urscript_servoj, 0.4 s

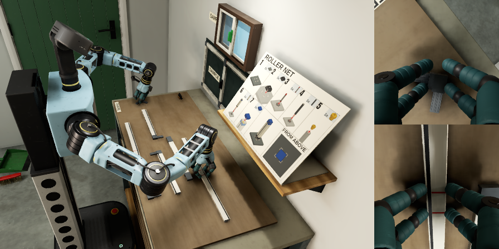R joints 64 44 -66 85 -109 94 38, 530 -244 26, 0 0 -100, -100 1 0, 21, tips 18 -19 130, 19 18 130, -19 18 130, -19 -19 129. L joints 85 75 -97 101 -98 97 77, 392 433 33, -26 22 -94, 64 77 0, 10, tips 19 14 129, 19 -12 128, -19 -19 130, -19 18 130. Torso joints 657. Base. Camera 122 -1026 937, 30 74 -60, 94 -34 6
servoj([1.1168, 0.7605, -1.1465, 1.4893, -1.9033, 1.6380, 0.6559]) # right
rq_move(208) # right
set_thumb([0.018, -0.019, 0.130]) # right
set_index([0.019, 0.018, 0.130]) # right
set_middle([-0.019, 0.018, 0.130]) # right
set_ring([-0.019, -0.019, 0.129]) # right
servoj([1.4777, 1.3035, -1.7016, 1.7604, -1.7186, 1.6916, 1.3448]) # left
rq_move(232) # left
set_thumb([0.019, 0.014, 0.129]) # left
set_index([0.019, -0.012, 0.128]) # left
set_middle([-0.019, -0.019, 0.130]) # left
set_ring([-0.019, 0.018, 0.130]) # left
set_torso([0.657])
set_base([0.000, 0.000, 0.0000])

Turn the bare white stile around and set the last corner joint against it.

servoj([1.1295, 0.7655, -1.1389, 1.4999, -1.8939, 1.6566, 0.6593]) # right
rq_move(242) # right
set_thumb([0.018, -0.014, 0.128]) # right
set_index([0.019, 0.009, 0.127]) # right
set_middle([-0.019, 0.009, 0.127]) # right
set_ring([-0.019, -0.009, 0.127]) # right
servoj([1.4832, 1.3054, -1.6984, 1.7644, -1.7183, 1.7025, 1.3470]) # left
rq_move(248) # left
set_thumb([0.019, 0.012, 0.128]) # left
set_index([0.019, -0.008, 0.127]) # left
set_middle([-0.019, -0.008, 0.127]) # left
set_ring([-0.019, 0.008, 0.127]) # left
set_base([0.000, 0.000, -0.0001])
